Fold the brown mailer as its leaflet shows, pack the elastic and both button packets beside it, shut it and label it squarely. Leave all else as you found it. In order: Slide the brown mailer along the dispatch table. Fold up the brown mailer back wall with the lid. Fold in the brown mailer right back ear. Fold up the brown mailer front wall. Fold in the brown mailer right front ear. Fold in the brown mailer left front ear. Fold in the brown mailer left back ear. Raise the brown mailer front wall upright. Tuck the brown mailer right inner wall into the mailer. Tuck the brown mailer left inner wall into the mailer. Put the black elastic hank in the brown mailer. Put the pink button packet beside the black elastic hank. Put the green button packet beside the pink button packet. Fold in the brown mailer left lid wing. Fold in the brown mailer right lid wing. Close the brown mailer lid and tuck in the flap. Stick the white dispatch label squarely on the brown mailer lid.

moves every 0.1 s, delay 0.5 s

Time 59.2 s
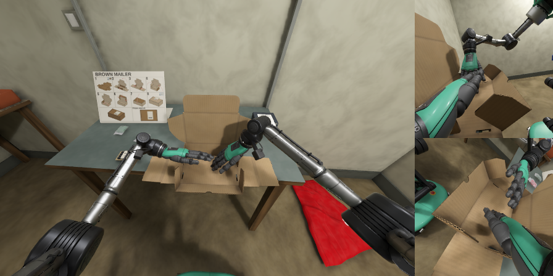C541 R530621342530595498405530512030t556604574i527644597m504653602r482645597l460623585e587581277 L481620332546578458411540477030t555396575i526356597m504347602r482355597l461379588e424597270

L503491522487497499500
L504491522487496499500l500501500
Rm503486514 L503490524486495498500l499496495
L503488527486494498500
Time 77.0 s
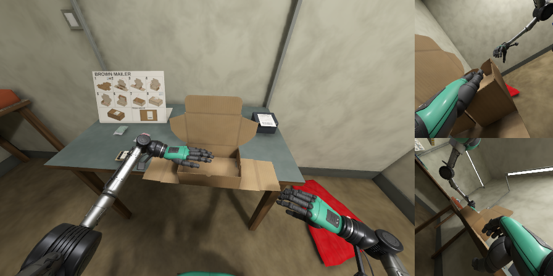C541 R567631305440557557441421516060t515509624i521584625m504585625r487585622l472587609e585601203 L481625341546588491411546495029t554396574i526356597m504347601r482355597l461379588e424598268

R502501528 Ll499498497
R502500518 Ll499496495
hold
R500500501 Lt500501501
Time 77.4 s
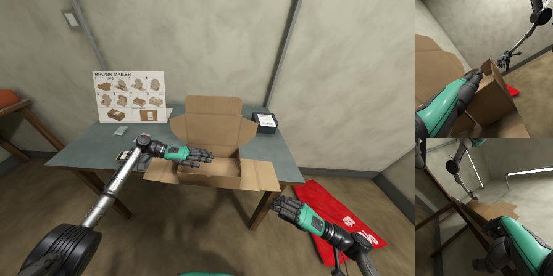C541 R567646311440555558441420515060t515509624i521584625m504585625r487585622l472587609e583605215 L481625341546588491411546495028t550394574i526356597m504347601r482355597l461379588e424598268

Lt501501501
R499498501500500500500 Lt501501501
R499483502500498500500
R498466502500495500500e512494493
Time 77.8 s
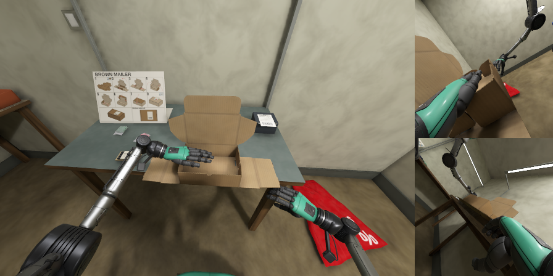C541 R568646320440555557441421515060t515509624i521584625m504585625r487585622l472587609e584605222 L481625341546588492411546495027t550394574i526356597m504347601r482355597l461380589e424598268

R496457503500494500500 Lt499500500
R492457502499493500500
R488458503500493500500 Lt499499500
R483460504500492500500 Lt499499500
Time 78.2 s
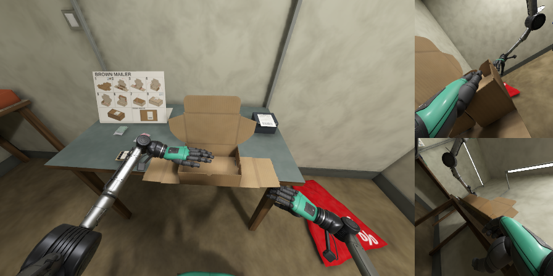C541 R567645320440555557441421515060t515509624i521584625m504585625r487585622l472587609e584605221 L481625341546588492411546495028t550395574i526356597m504347601r482355597l461380588e424598268

R478463504500491499500
R474465504499490498500e511495511 Lt500501500
R469469504497491496500e512494511 Lt501501500
R464473504495492494500e511494513 Lt504502500
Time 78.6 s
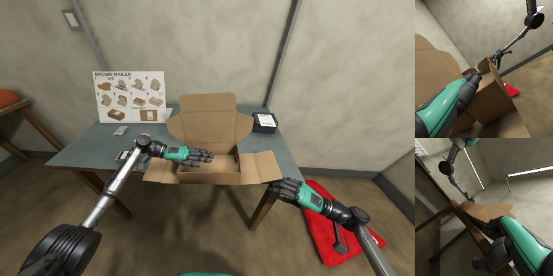C541 R565627320435556552440421510060t515509624i521584625m504585625r487585622l472587609e590603219 L481625341546588492411546495028t550395574i526356597m504347601r482355597l460380588e424598268

R460478504493492492500e511494516
R459482503492493491500
R460492503494495492500
R463501503496497495500m500502501 Lt501500500
